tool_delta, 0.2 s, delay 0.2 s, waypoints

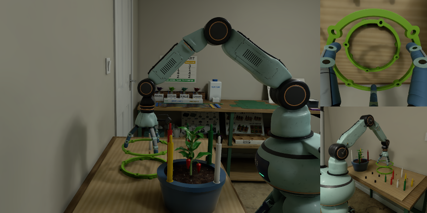R -51 382 1101, 0 100 0, -52 0 -85, 142, tips 0 -87 143, 75 43 143, -75 43 144. Base. Camera 1257, 0 19 98, 100 -2 0

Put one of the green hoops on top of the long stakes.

R537520358500500501500t500497499i507504496m492504495 B500499500
